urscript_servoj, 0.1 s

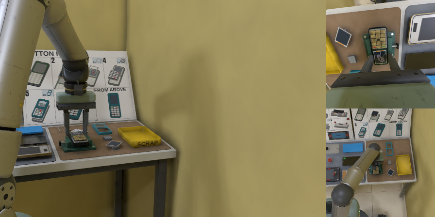R joints -50 18 12 104 -4 58 -26, 281 414 44, 0 0 -100, -100 1 0, 43. Torso joints 326. Camera 95 -636 369, 40 89 -23, 91 -40 5
servoj([-0.8694, 0.3194, 0.2118, 1.8124, -0.0785, 1.0193, -0.4534])
rq_move(156)
set_torso([0.326])

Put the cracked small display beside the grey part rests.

servoj([-0.8675, 0.3200, 0.2114, 1.8114, -0.0781, 1.0192, -0.4560])
rq_move(191)
